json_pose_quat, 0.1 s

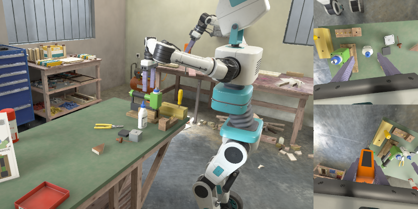R 428 -194 1166, 42 7 -91, -17 99 0, 42. L 484 202 1010, 1 0 -100, -4 100 0, 80. Base. Camera -213 1430 1429, 43 -83 -35, -88 -48 5
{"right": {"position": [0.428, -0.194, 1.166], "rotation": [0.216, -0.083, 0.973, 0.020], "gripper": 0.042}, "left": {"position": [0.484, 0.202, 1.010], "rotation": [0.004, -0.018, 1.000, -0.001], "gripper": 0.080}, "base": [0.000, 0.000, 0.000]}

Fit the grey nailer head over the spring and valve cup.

{"right": {"position": [0.427, -0.194, 1.167], "rotation": [0.216, -0.082, 0.973, 0.019], "gripper": 0.032}, "left": {"position": [0.478, 0.245, 0.982], "rotation": [-0.001, -0.032, 0.999, 0.002]}}
